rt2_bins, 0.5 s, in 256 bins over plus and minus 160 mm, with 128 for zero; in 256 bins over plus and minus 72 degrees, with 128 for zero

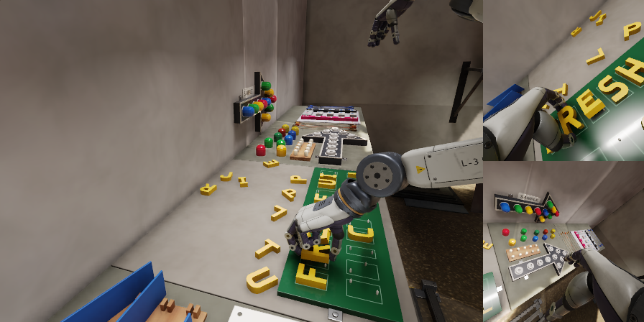R 516 58 461, 0 0 -100, 100 0 0, 96, tips 15 -12 123, 21 106 124, 4 106 125, -13 107 122, -28 104 102. L 71 531 40, 0 -2 -100, -64 -77 1, 51, tips 15 -12 124, 24 -79 125, 6 -77 125, -10 -43 56, -22 -42 51. Base. Camera -345 784 413, 91 -22 -34, -25 -97 -3

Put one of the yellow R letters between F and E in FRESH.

0 128 128 128 128 128 128 0 128 128 128 128 128 128 128 128 128 128 128 128 128 128 128 128 128 119 128 128 128 161 128 128 128 128 128 128 128 128 128 128 128 128 128 128 128 128 128 128
